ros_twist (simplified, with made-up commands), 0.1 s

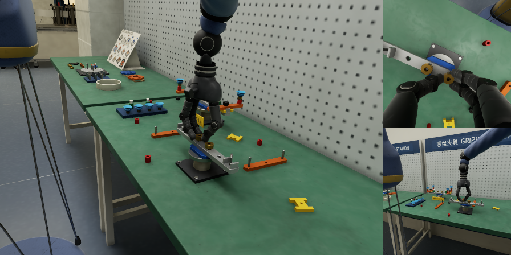R 567 -387 109, 0 -1 -100, -38 92 -1, 12, tips 0 -18 177, 15 18 177, -15 16 178. Base. Camera 152 -1046 446, 46 80 -38, 88 -48 6

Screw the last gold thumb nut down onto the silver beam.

twist: {linear: {x: -0.005, y: 0.001, z: 0.000}, angular: {x: 0.01, y: -0.04, z: -1.77}}
gripper: {position: 0.000}
thumb: {thumb_x: 0.000, thumb_y: 0.000, thumb_z: 0.000}
index: {index_x: 0.000, index_y: 0.000, index_z: 0.000}
middle: {middle_x: 0.000, middle_y: 0.000, middle_z: 0.000}
cmd_vel: {linear: {x: 0.000, y: 0.000}, angular: {z: 0.00}}
